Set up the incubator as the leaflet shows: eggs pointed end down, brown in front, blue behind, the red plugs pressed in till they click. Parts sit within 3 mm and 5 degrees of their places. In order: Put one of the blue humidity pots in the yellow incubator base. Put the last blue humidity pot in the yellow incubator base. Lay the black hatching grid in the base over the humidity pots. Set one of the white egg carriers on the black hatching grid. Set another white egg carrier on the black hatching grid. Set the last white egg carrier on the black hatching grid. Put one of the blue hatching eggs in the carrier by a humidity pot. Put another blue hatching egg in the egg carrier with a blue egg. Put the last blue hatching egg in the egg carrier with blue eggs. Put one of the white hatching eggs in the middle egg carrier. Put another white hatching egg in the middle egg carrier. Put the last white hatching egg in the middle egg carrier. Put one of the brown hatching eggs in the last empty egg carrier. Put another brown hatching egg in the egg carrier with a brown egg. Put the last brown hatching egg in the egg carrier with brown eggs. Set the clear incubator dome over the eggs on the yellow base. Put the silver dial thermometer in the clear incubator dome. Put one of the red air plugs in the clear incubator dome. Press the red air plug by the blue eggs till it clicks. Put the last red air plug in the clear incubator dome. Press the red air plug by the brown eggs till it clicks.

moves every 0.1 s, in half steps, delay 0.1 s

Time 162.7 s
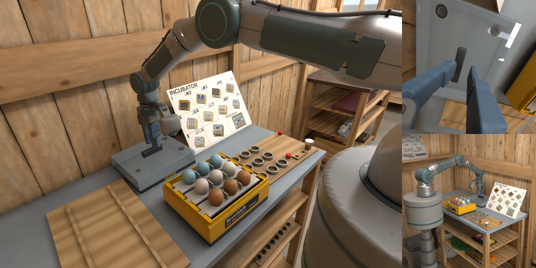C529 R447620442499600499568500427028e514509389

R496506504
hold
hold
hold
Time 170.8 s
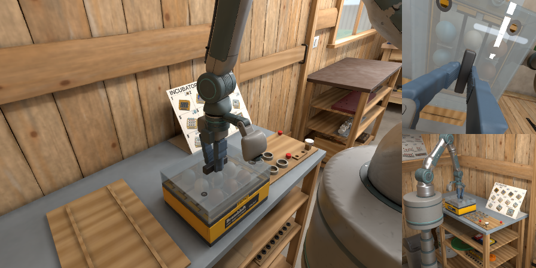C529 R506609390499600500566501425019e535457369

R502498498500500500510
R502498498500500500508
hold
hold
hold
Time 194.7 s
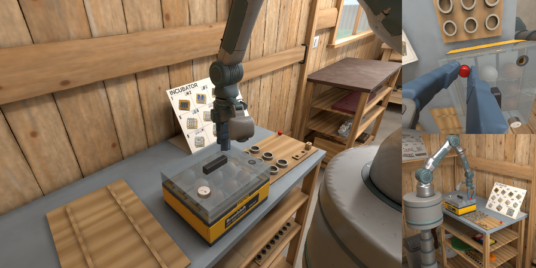C529 R514610418498600498526499404020e543462384

R502502498
R502500498
hold
hold
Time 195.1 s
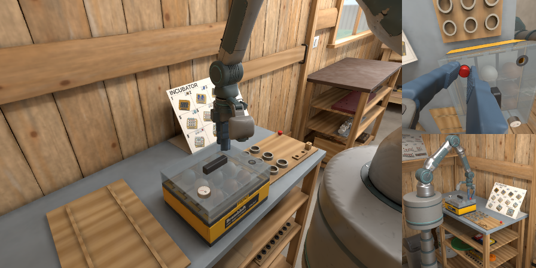C529 R514609418498600498526498404020e544462384

R502498500
R502498500502498500510
hold
hold
R502498500
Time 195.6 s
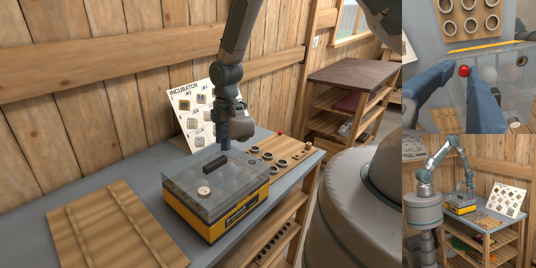C529 R514609418498600498527499404030e543461384

R502496500
R502490498
R502480498
R502474500
R502474504
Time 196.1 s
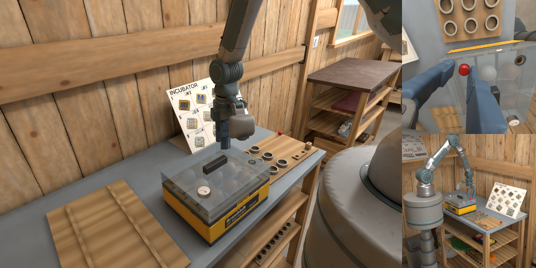C529 R514607418498600498527499404030e544460383

R499482514502502498500
R496492524504502498500
R497502520
R499510510
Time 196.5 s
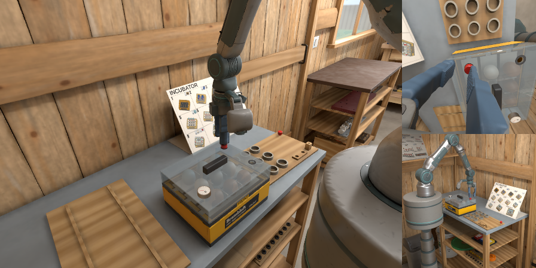C529 R513605421499600500526500404030e545459382

R502516502
R502520498
R502520498
hold
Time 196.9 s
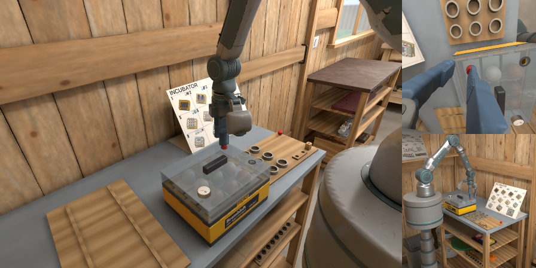C529 R513606422499600500526500403030e544461384

hold
R504500500
R510486505
R530486526
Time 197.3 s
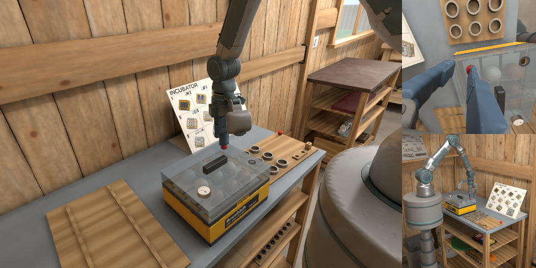C529 R513606422499600500526500403030e544461384

R555494546
R575512567
R585526576
R587532580
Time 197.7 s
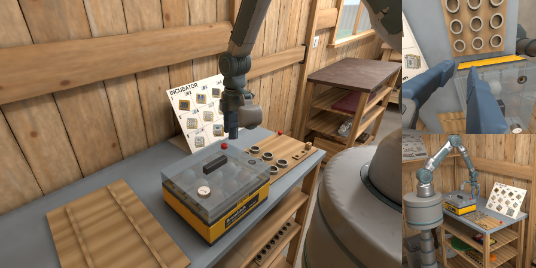C529 R524607433499600500526500404030e550461388

R585534580
R585532580
R585532580
R585532580
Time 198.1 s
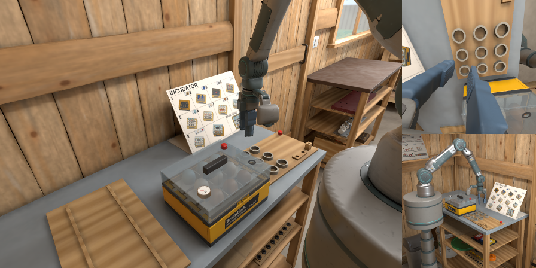C529 R541614449499600500526500404030e560468400

R585534580
R585534580
R583534580
R583534578
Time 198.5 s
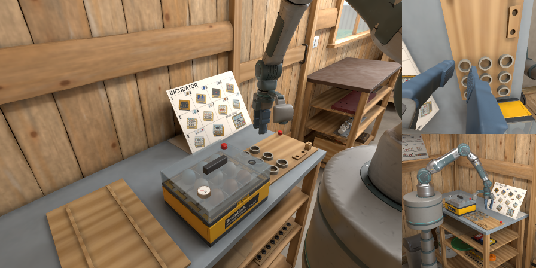C529 R558621465499600500526500404030e570478410

R583534580
R583532580
R581532578
R575532571
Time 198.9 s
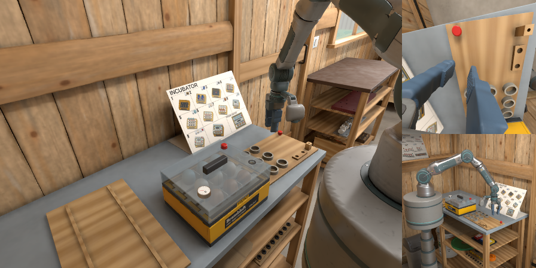C529 R575628481499600500526500404030e581490418

R564530561
R543526541
R524520524
hold
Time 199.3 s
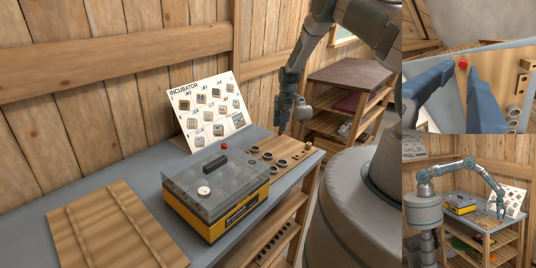C529 R587635492499600500526500404030e589503423

hold
R498496498
hold
hold
hold
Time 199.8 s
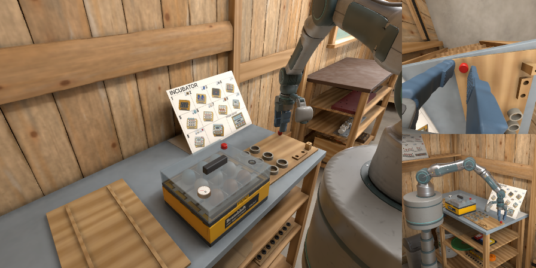C529 R588636493499600500526501404030e590505424

hold
R494496496
hold
hold
hold
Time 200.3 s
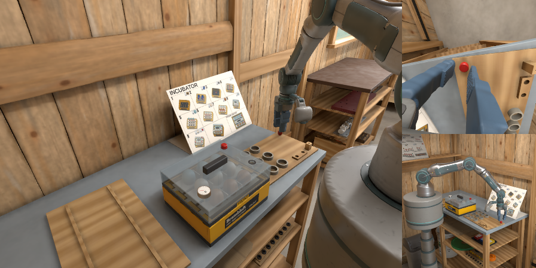C529 R587635493499600500526501404030e589504424

R500510496
R500522496
R500528498
R500520502
R498510500
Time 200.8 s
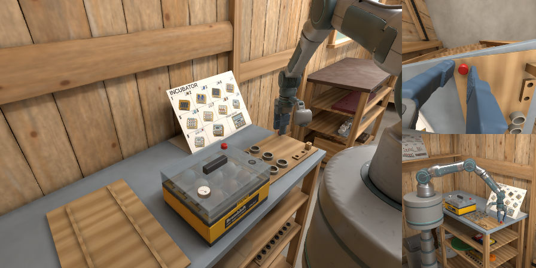C529 R587639493499600500526500404030e589508425

R498502498
hold
hold
R500496498500498500482
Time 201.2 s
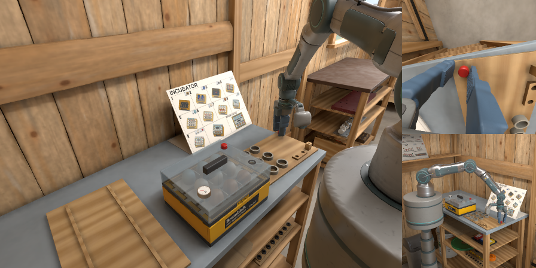C529 R587641493499600500526501404030e589509425

hold
hold
hold
hold
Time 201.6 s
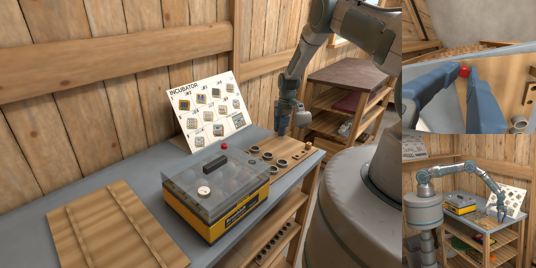C529 R587641493499600500527500404020e589509425

hold
hold
R498498498500500498490
hold
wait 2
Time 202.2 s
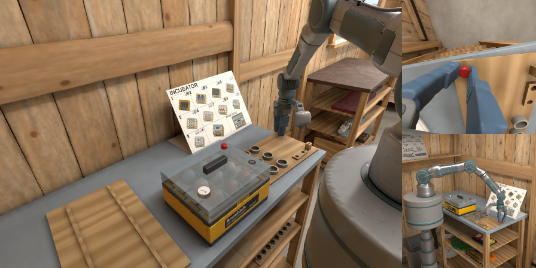C529 R587641493500600500527500404020e589510425

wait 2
R500480496
R497462492
R484444469
R468440440
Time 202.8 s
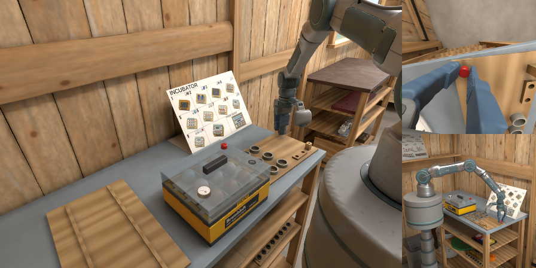C529 R587638493500600500527500404019e589507424

R454444415498500500500
R447454400
R443462396498500502500
R443464394498500502500
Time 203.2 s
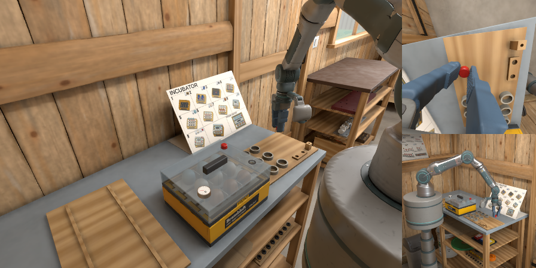C529 R579628479500600500527500404019e584489418

R445464394
R445464394
R445462394
R443462394498500502500
